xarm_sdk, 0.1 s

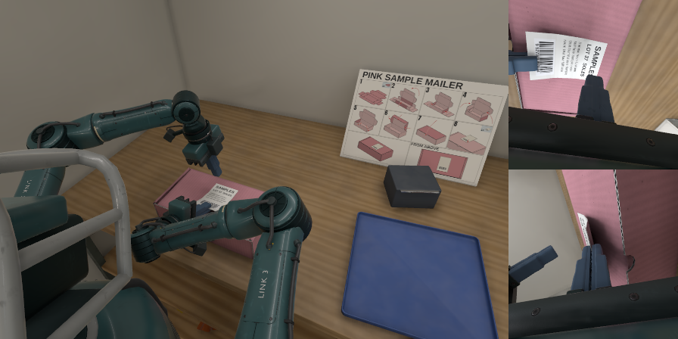R 441 105 103, 92 -1 -39, -39 0 -92, 0. L 530 117 156, 13 -15 -98, 99 1 13, 0. Base. Camera 22 -297 695, 66 38 -64, 45 -89 -6
right.set_servo_cartesian([441.4, 104.9, 103.0, -112.7, -0.1, -90.7])
right.set_gripper_position(2)
left.set_servo_cartesian([529.7, 117.4, 156.5, 172.5, 8.4, 89.5])
left.set_gripper_position(0)
base.move(0.0, 0.0, 0.0)

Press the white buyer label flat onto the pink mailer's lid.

right.set_servo_cartesian([441.0, 105.7, 100.4, -112.0, -0.1, -90.8])
left.set_servo_cartesian([530.1, 111.6, 142.5, 172.5, 8.4, 89.5])
